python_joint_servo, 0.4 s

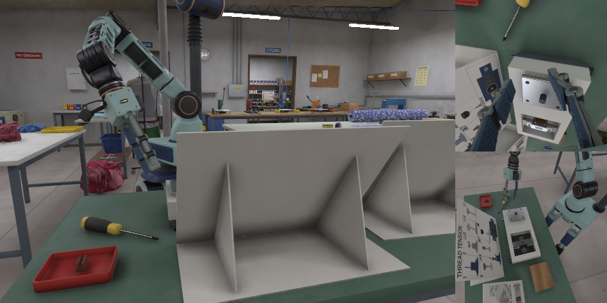R joints 115 42 71 109 -17 51 60, 343 -337 154, 38 23 -90, -92 22 -33, 58. Torso joints 358. Base. Camera 960 -654 318, -71 68 -20, 69 72 0
arm.servo_j([2.001, 0.740, 1.236, 1.904, -0.301, 0.897, 1.042])
arm.gripper.move(0.058)
torso.move(0.358)
base.move(0.000, 0.000, 0.000)

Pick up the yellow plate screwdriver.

arm.servo_j([2.066, 0.950, 1.055, 1.634, -0.148, 1.053, 1.185])
torso.move(0.359)
